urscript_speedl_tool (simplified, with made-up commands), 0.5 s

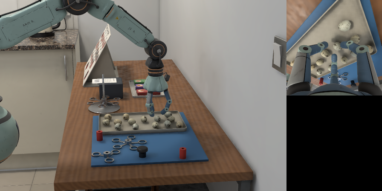R 44 583 1646, 0 100 1, 47 1 -88, 38, tips 0 -27 147, 24 14 146, -23 14 147. Base. Camera 637, 0 30 95, 100 1 0

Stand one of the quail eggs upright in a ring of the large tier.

speedl(in_tool([0.001, -0.004, 0.039, 0.00, 0.00, 0.00]), a=5)
rq_move(191)
set_thumb([0.000, 0.006, 0.000])
set_index([-0.005, -0.003, 0.000])
set_middle([0.007, -0.002, 0.000])
set_base([0.000, 0.000, 0.000])
